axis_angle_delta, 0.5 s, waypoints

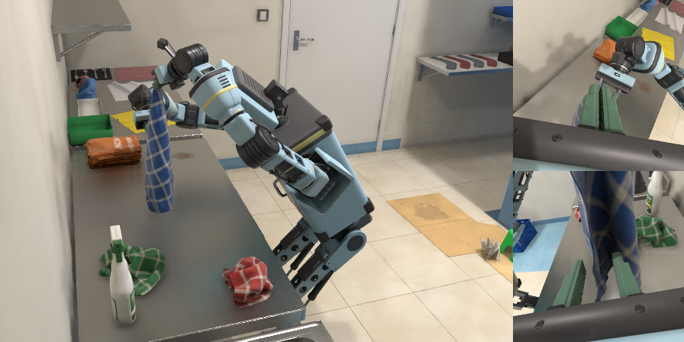R 548 -18 1168, -17 89 -41, 98 19 0, 36. L 552 52 1379, 39 -72 -58, -88 -47 0, 3. Base. Camera 737 1601 1887, -28 -84 -46, -95 30 3

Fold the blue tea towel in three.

right position: 0.0 0.0 0.0; gripper: 2.7
left position: 0.0 0.0 0.0; gripper: 0.5
base: 0.0 0.0 0.0
